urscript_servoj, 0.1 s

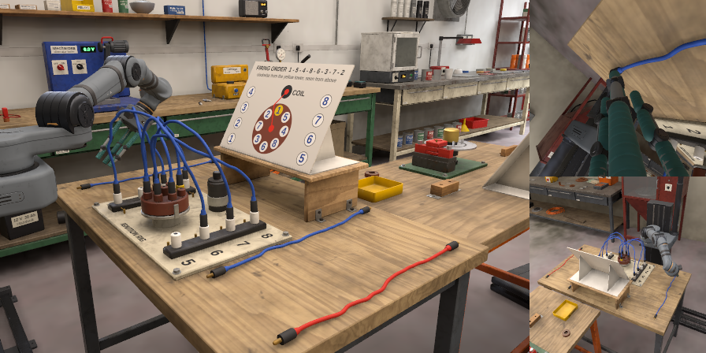R joints -7 -32 66 52 -16 122 -99, 395 337 85, -70 0 -72, 72 4 -70, 36. Torso joints 732. Base. Camera -45 -1110 446, 58 76 -29, 79 -61 -1
servoj([-0.1247, -0.5659, 1.1535, 0.8989, -0.2719, 2.1258, -1.7356])
rq_move(183)
set_torso([0.732])
set_base([0.000, 0.000, 0.0000])

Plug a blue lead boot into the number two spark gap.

servoj([-0.0836, -0.6297, 1.1430, 0.9585, -0.2193, 2.0505, -1.6937])
rq_move(182)
